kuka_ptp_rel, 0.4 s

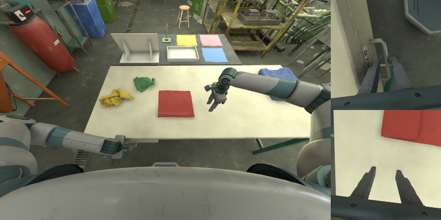R joints 68 53 -87 108 72 -80 -34, 545 -307 927, 0 0 -100, 100 1 0, 50. L joints 50 53 -119 128 12 -68 13, 319 273 753, 24 0 -97, -97 0 -24, 30. Torso joints 848. Base. Head 0 58. Camera 124 0 1558, 53 0 -85, 0 -100 0

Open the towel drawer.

L: PTP_REL {A1 -1.09, A2 -0.94, A3 0.39, A4 -2.88, A5 -0.35, A6 1.77, A7 -0.05}
